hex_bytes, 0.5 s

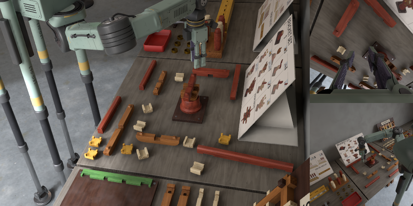R 90 797 1279, 0 100 0, 39 0 -92, 38. Base. Camera 939, -5 61 79, 100 8 0

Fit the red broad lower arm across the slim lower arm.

9DA5A09997F77FFCBCAE3800800800
